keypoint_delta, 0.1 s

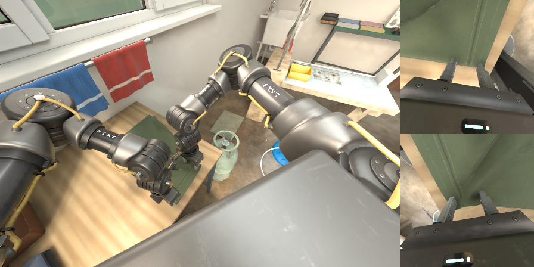R -44 588 272, 0 100 0, -81 0 59, 55. L -127 585 130, 0 100 0, 81 0 -59, 47. Base. Head -25 53. Camera 611, 0 79 61, 100 0 0

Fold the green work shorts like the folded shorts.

R500500500 L500500499507500495492500506 B500500500
